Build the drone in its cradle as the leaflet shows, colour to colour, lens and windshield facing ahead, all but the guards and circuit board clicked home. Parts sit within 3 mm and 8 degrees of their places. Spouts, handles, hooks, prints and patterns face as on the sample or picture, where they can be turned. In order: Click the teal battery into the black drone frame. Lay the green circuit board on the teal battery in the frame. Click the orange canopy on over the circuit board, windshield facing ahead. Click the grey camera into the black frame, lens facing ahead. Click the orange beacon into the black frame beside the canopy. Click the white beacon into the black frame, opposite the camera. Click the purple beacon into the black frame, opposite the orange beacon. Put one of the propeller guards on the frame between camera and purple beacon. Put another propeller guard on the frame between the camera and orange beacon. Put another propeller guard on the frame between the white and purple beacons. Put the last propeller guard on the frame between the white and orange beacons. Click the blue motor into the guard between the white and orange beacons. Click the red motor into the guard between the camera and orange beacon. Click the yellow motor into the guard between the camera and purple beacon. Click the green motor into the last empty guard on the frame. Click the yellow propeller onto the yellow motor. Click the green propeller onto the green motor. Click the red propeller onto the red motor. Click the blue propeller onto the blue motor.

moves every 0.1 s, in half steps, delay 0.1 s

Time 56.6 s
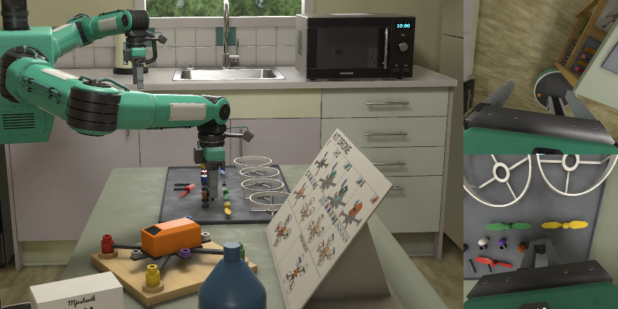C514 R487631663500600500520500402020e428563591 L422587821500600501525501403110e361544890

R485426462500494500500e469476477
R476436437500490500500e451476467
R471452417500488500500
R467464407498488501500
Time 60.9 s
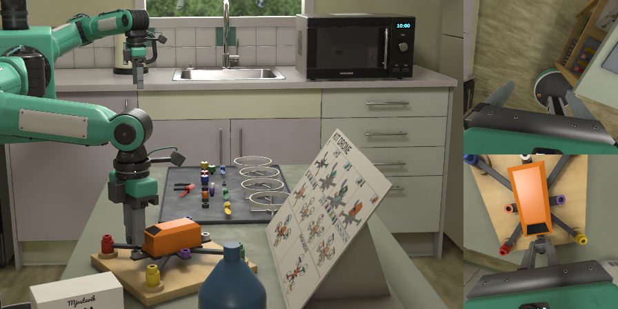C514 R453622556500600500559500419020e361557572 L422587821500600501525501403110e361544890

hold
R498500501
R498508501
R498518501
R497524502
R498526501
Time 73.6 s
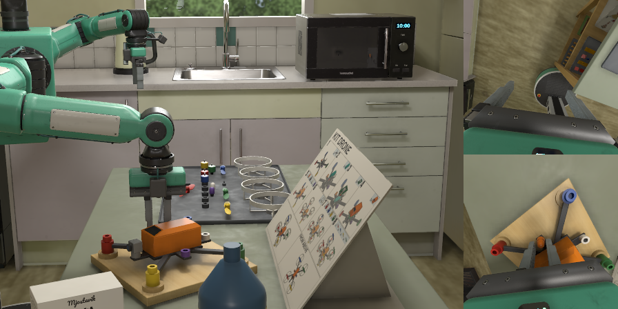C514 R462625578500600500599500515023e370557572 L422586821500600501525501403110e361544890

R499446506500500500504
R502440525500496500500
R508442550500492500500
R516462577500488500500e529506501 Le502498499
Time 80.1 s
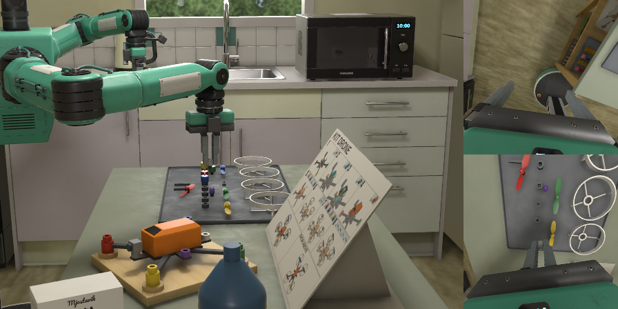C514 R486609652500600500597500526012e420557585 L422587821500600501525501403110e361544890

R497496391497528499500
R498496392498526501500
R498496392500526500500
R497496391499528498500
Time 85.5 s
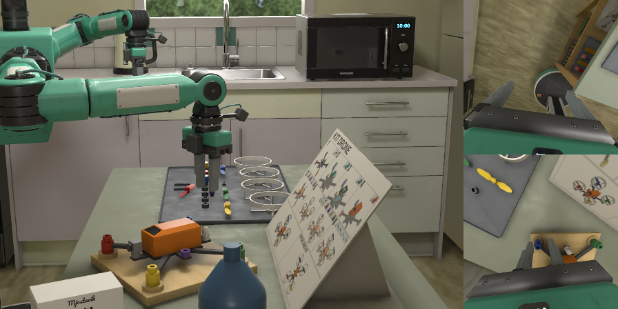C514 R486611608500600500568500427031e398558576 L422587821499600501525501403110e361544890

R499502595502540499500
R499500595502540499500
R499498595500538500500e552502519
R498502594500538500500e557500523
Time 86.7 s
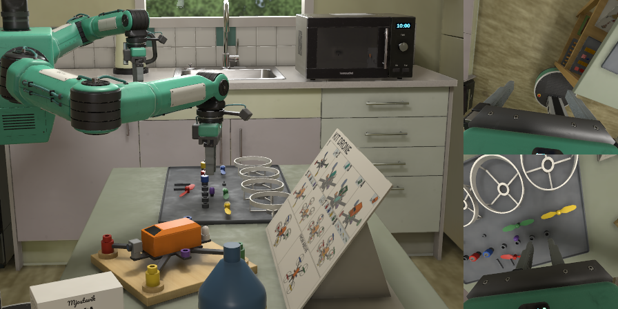C514 R486618666500600499491499400031e431564593 L422587821500600501525501403110e361544890

R499530569500532500500e548516545
R499526550500522500500
R500516533499514498500
R498506515
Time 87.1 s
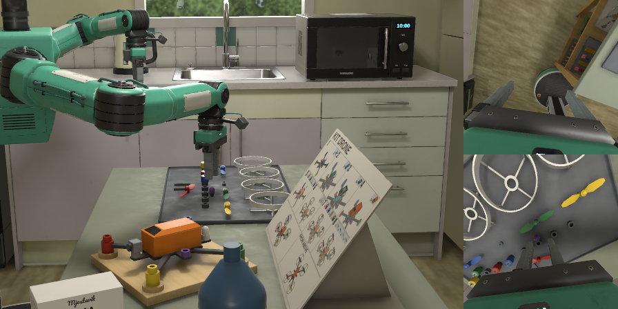C514 R486626683499600500466499406031e441566602 L422587821499600501525501403110e361544890

R498500504502502499500
hold
hold
hold
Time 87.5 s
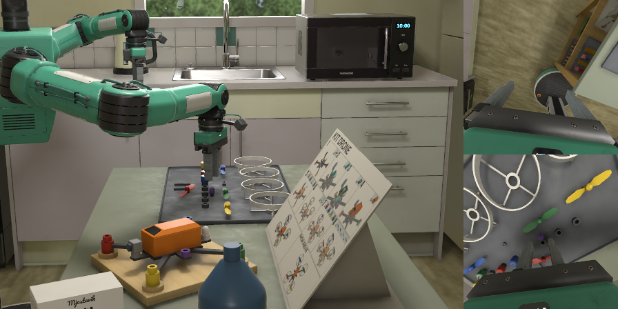C514 R486627685500600500463500407031e442567603 L422587821500600501525501403110e361544890

hold
R499500498
hold
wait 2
R497510499
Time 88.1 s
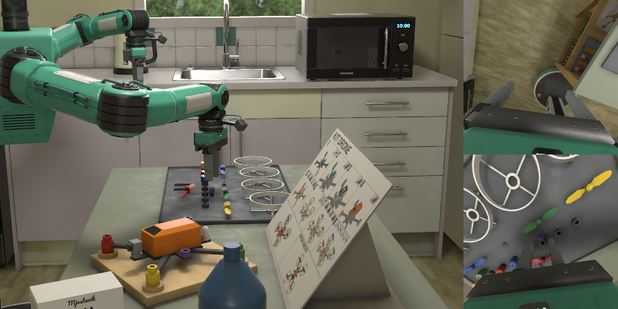C514 R486627685500600500463500407031e442567603 L422587821500600501525501403110e361544890

R497522499
R499532498
R499536498
R497530499
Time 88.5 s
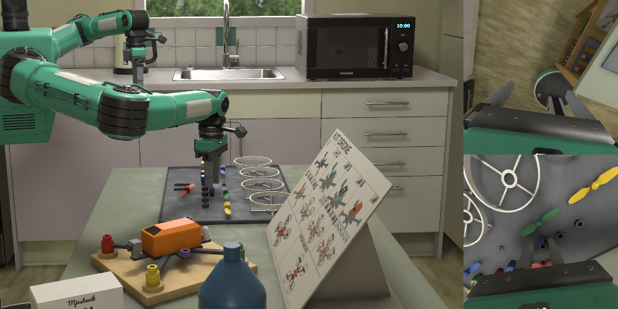C514 R486633685500600500463500407031e442569603 L422587821500600501525501403110e361544890

R498520501
R498510501
hold
hold
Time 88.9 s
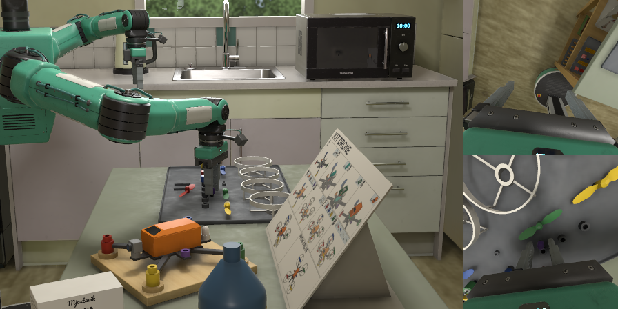C514 R486637685500600500463500407031e442571604 L422587821500600501525501403110e361544890

R497498499500500500469
hold
hold
hold
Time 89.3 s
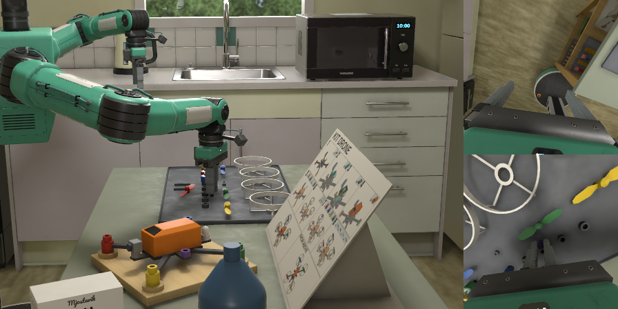C514 R486637685500600500463500407013e442571604 L422587821500600501525501403110e361544890

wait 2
R500484500
R500468500
R497454499
R497444495
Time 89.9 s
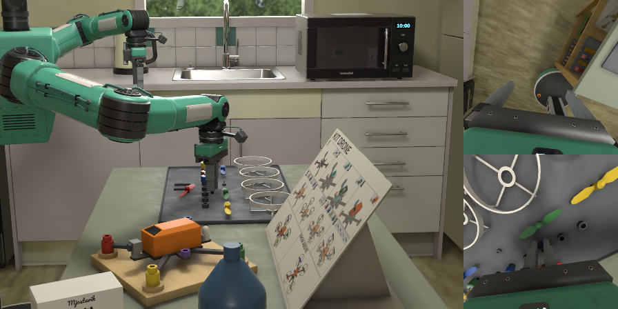C514 R486634685500600500463500407012e442570603 L422587821500600501525501403110e361544890

R496432479
R496426457
R493438429
R490454407
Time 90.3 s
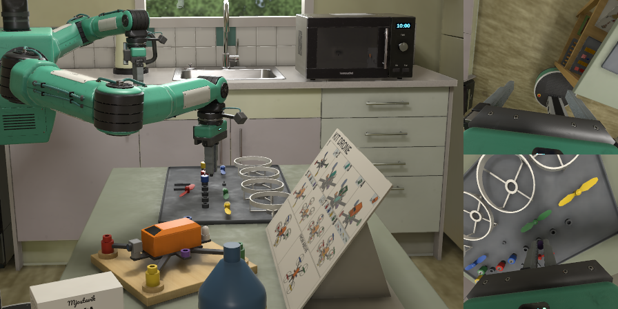C514 R486620680500600500463500407012e438565600 L422587821500600501525501403110e361544890

R490466395e431476444
R491472392
R491476392
R490482395
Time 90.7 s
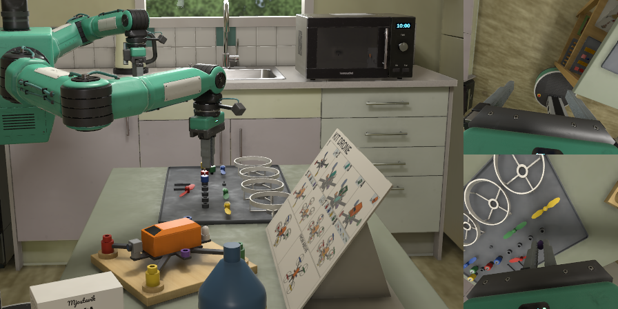C514 R484612659500600500463500407012e424560588 L422586821500600501525501403110e361544890

R489486393
R491488392
R491490392
R489494393
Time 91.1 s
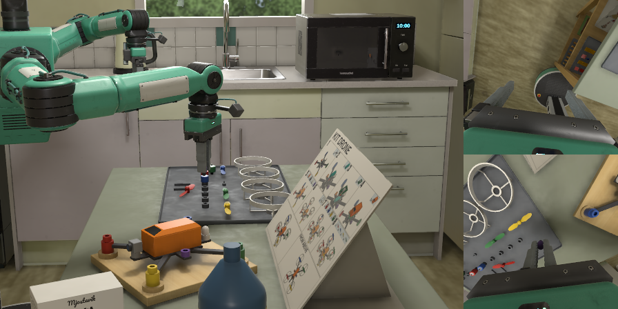C514 R483610638500600500463500407012e408559579 L422587821500600501525501403110e361544890

R488496392
R490498390
R491498392
R489496393
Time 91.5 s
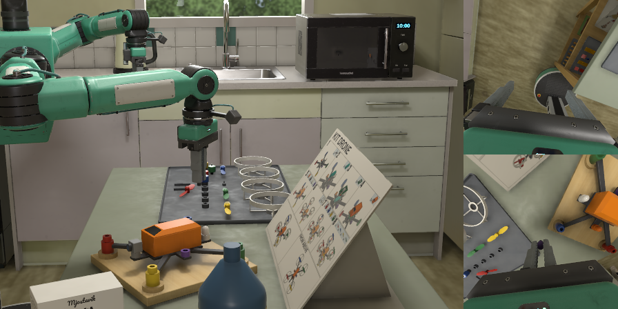C514 R481609612500600500463500407012e395557575 L422587821500600501525501403110e361544890

R489494393
R489494393
R489492393e481504496
R491492392e485504495
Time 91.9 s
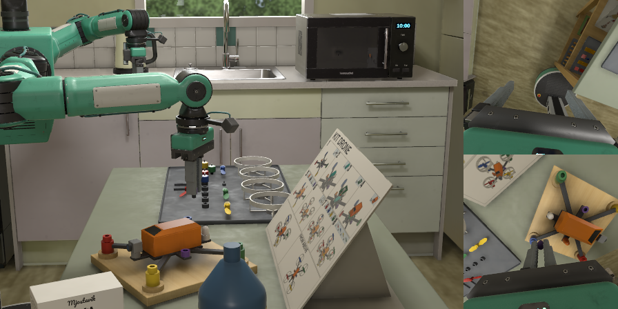C514 R480608591500600500463500407012e387556573 L422587821500600501525501403110e361544890

R489496393e492502498
R489504398e497500499
R491526418
R494542442
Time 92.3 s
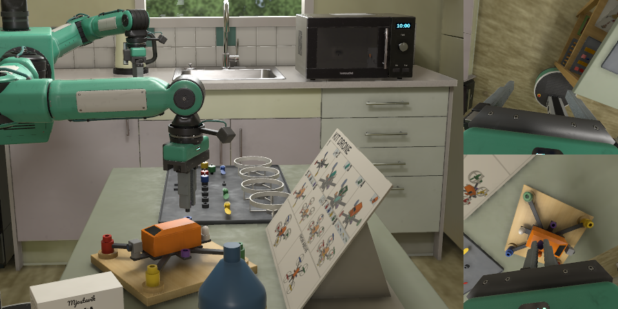C514 R478608565500600501463500407012e385556573 L422587821500600501525501403110e361544890

R496546472
R497540492
R497530502
R497520502
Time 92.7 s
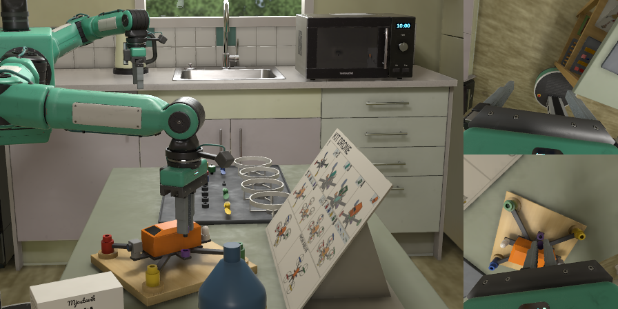C514 R477618557500600500463500407012e386556573 L422587821500600501525501403110e361544890

R498510501
hold
hold
hold
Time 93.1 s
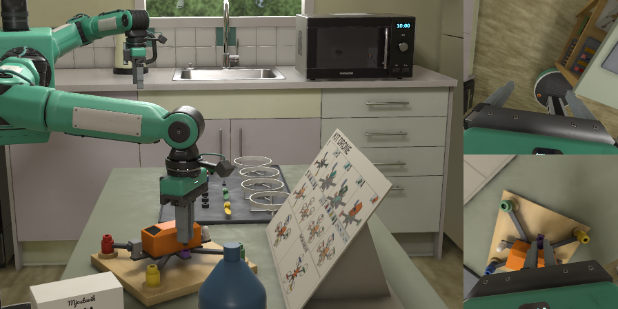C514 R477621557500600500463500407012e386556573 L422587821500600501525501403110e361544890

hold
hold
R498496504
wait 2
R497496502
hold
R498498501
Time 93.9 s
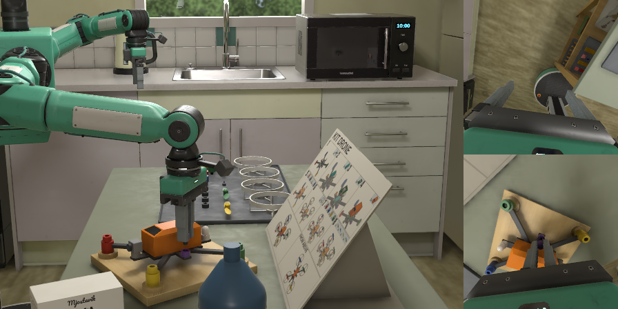C514 R477621557500600500463500407012e386556573 L422587821500600501525501403110e361544890

R498504501
R496512500
R496518500
R498520501
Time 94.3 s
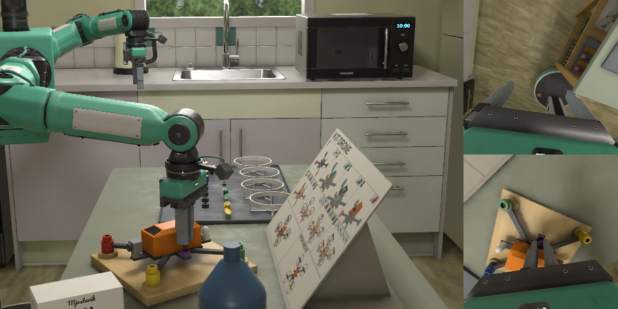C514 R477623557500600500463500407012e386556573 L422587821500600501525501403110e361544890

R498524501
R498524501
R497518502
hold
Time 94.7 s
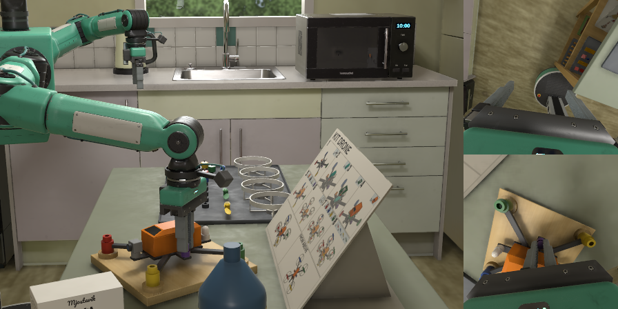C514 R477626557500600500463500407012e386556573 L422586821500600501525501403110e361544890

hold
R497508502
R497500502501500502511
R497498502
hold
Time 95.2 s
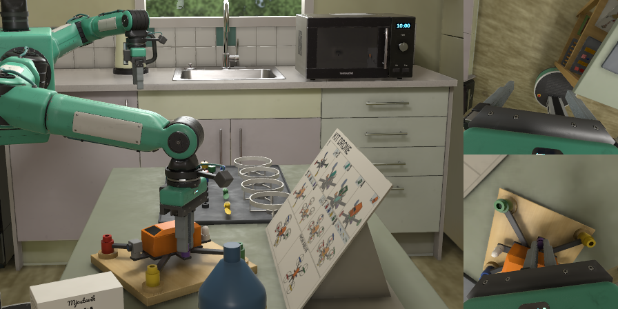C514 R477626557500600500463500407016e386556573 L422587821499600501525501403110e361544890

R497494502
R497492502
R498484501
R498470501
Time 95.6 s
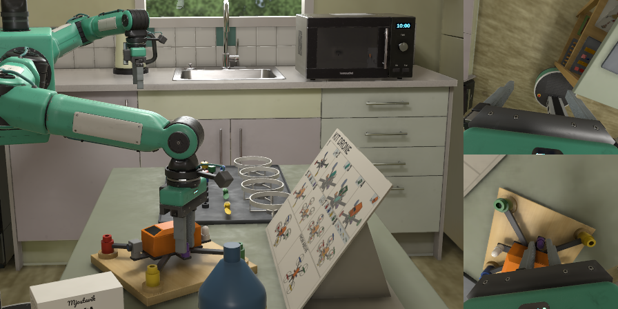C514 R477626557500600500463500407023e386556573 L422586821500600501525501403110e361544890

R499456503
R500446504500498500522
R508438521500490500500
R520440542500480500500
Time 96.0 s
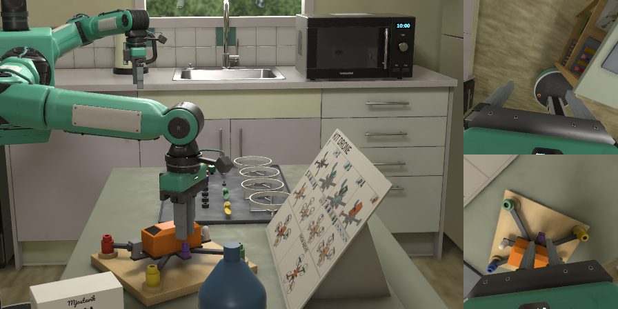C514 R477618557500600500463500407027e385556573 L422586821500600501525501403110e361544890

R532464569500472500500
R541488587500470500500
R546500594500468500500
R546504594500468500500
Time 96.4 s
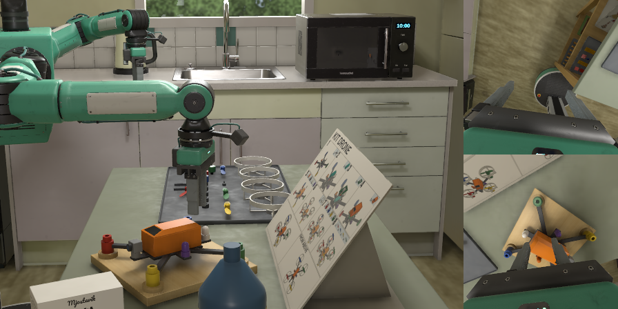C514 R483610568500600500478500402045e390557574 L422586821500600501525501403110e361544890

R546504594500468500500
R546502594500468500500
R547500596502468499500
R547498596502468499500e564504523
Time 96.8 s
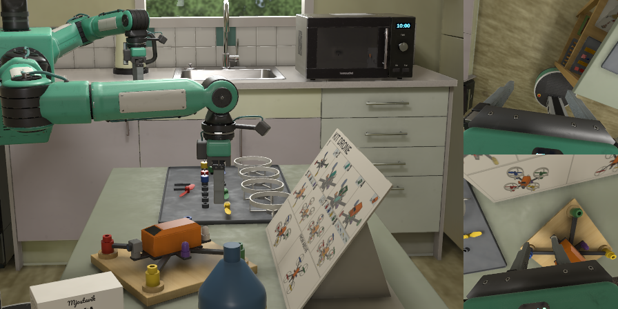C514 R493611588500600500502500400045e402559577 L422587821500600501525501403110e361544890

R546500594500468500500e567500526
R546504594500468500500e567502531
R545510592500468500500
R546516591500470500500
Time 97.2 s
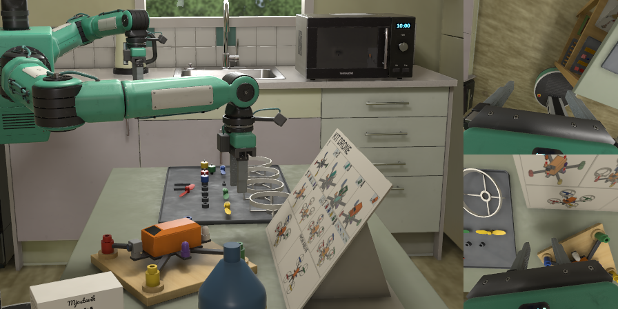C514 R504612612500600500529500404045e416559583 L422587821499600501525501403110e361544890

R544524591502470499500
R543530589502468499500
R541534587500468500500
R541538583500470500500
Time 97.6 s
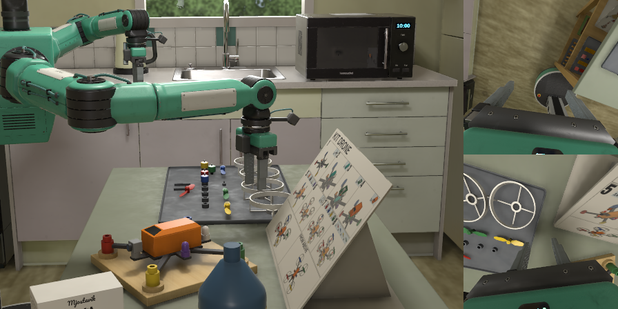C514 R514617631500600500551500414045e430562592 L422587821500600501525501403110e361544890

R535536573501472497500
R529530560501478497500
R520520542500486500500
R511512529500490500500
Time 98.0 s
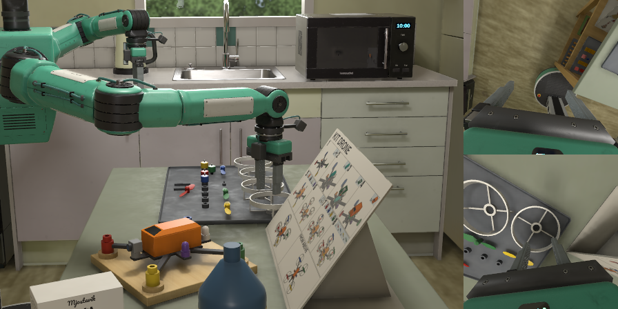C514 R523625647500600500567500426045e441566602 L422587821500600501525501403110e361544890

R504506514
hold
hold
hold
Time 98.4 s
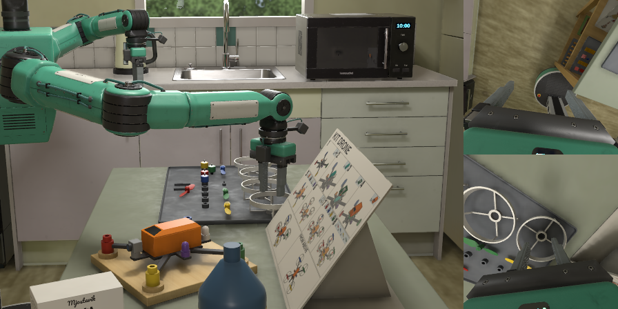C514 R524628651500600500571500429045e443567605 L422587821500600501525501403110e361544890

hold
hold
R499498498
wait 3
R497512499
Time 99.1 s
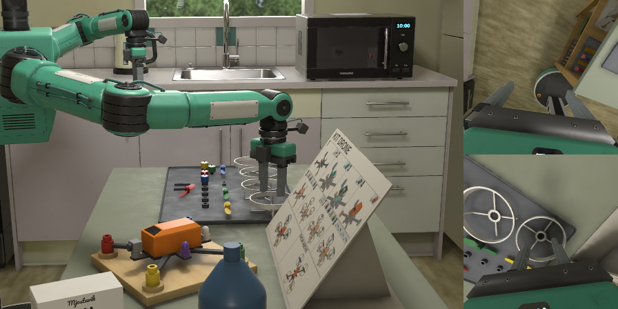C514 R524628651500600500571500429045e443567605 L422587821500600501525501403110e361544890

R497526499
R499540498e504510507
R499546498e504508507
R497538499e504512507
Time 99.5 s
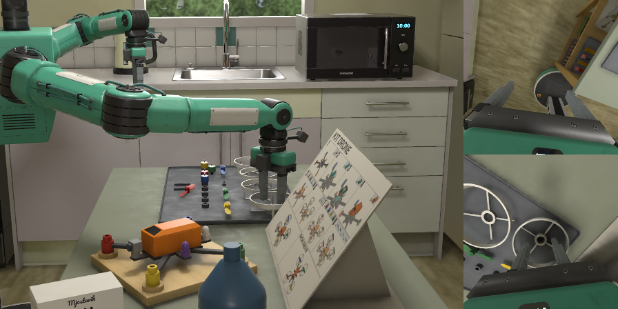C514 R524634651500600500571500429045e443568605 L422587821500600501525501403110e361544890

R498524501
R498510501
hold
hold
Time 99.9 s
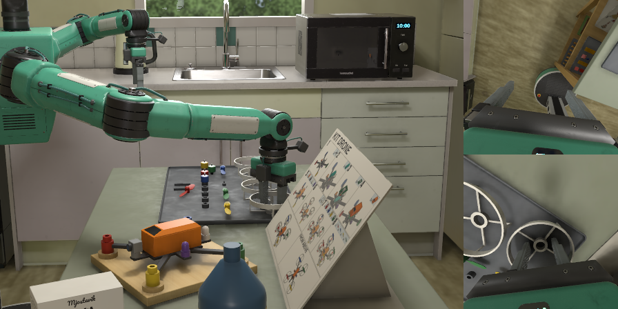C514 R524639651500600500570500429045e444570606 L422587821500600501525501403110e361544890

R497498499500500500472
hold
hold
hold
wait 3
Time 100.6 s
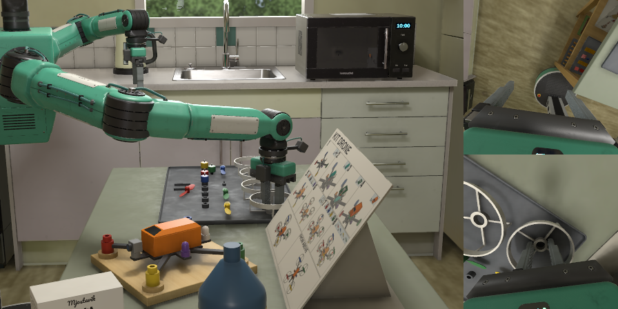C514 R524639651500600500570500429028e444570606 L422587821500600501525501403110e361544890

hold
hold
hold
R498484501
R498468501
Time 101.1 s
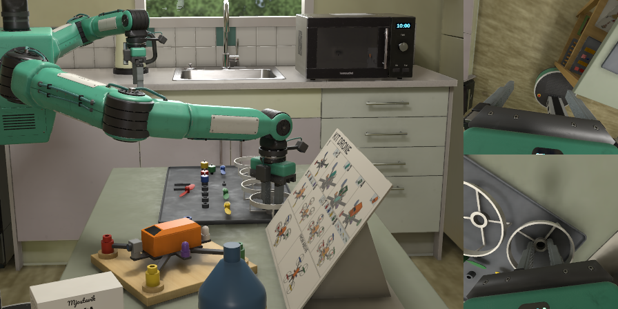C514 R524639651500600500570500429028e444570606 L422587821500600501525501403110e361544890

R498452501
R496442498
R484432486500496500500
R466428472500492500500
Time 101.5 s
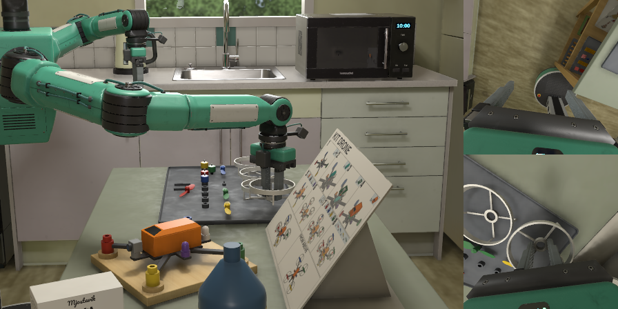C514 R524629650500600500571500429028e443567604 L422587821500600501525501403110e361544890

R445438454500490500500
R429456441500488500500
R422468433501486502500
R423472431501486502500
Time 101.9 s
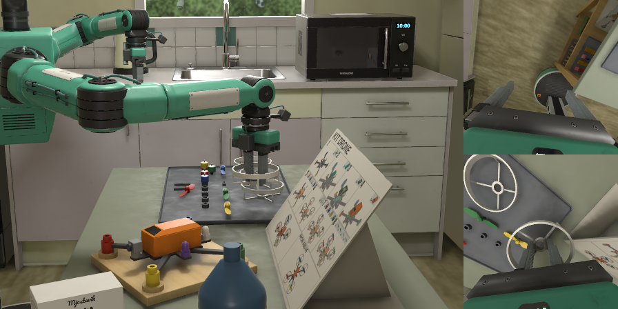C514 R512617640501600500576499436028e433563594 L422587821500600501525501403110e361544890

R426476429501486502500
R428480425500488500500
R431484421500488500500
R433486417500486500500
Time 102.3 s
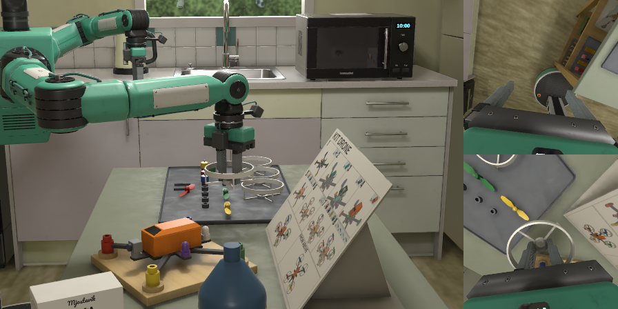C514 R496613623501600500582499443028e415560582 L422587821500600501525501403110e361544890

R438490414501486502500
R442492413499488503500
R446494411498486501500
R448496407500486500500
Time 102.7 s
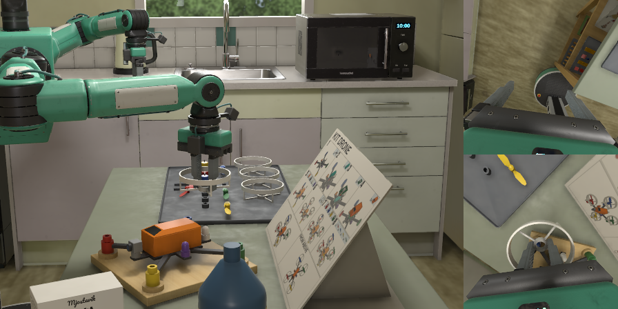C514 R483611604500600500588500452028e397558575 L422587821500600501525501403110e361544890

R450496406500488500500e436496486
R454496406500488500500e441498490
R458496404500486500500e451498493
R462496403500486500500e457496496
